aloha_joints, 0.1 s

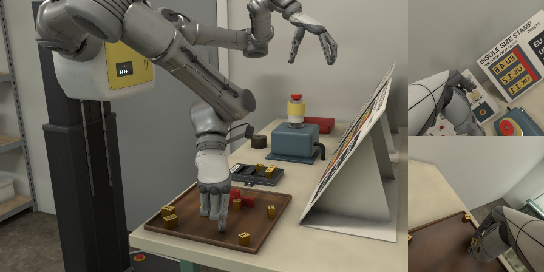R joints 88 53 -113 103 -119 78 -38, 560 -295 30, 0 0 -100, 45 -90 0, 6, tips 16 35 134, 17 67 136, 7 47 80, -11 43 71. L joints 47 64 -26 132 58 -98 61, 592 283 304, 0 0 -100, -100 0 0, 104, tips 9 10 133, 25 -112 135, 6 -113 135, -11 -113 131. Torso joints 704. Base. Camera 902 -974 435, -46 84 -28, 88 47 -4
[0.829, 1.115, -0.456, 2.295, 1.014, -1.713, 1.067, 1.00, 0.009, 0.010, 0.133, 0.025, -0.112, 0.135, 0.006, -0.113, 0.135, -0.011, -0.113, 0.131, 1.541, 0.925, -1.979, 1.806, -2.070, 1.356, -0.661, 0.06, 0.016, 0.035, 0.134, 0.017, 0.067, 0.136, 0.007, 0.047, 0.080, -0.011, 0.043, 0.071, 0.704, 0.000, 0.000, 0.000]

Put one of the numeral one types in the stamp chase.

[0.829, 1.115, -0.456, 2.295, 1.014, -1.713, 1.067, 1.00, 0.009, 0.010, 0.133, 0.025, -0.112, 0.135, 0.006, -0.113, 0.135, -0.011, -0.113, 0.131, 1.540, 0.925, -1.979, 1.806, -2.069, 1.356, -0.661, 0.01, 0.017, 0.038, 0.134, 0.017, 0.065, 0.135, 0.007, 0.047, 0.080, -0.011, 0.043, 0.071, 0.704, 0.000, 0.000, 0.000]
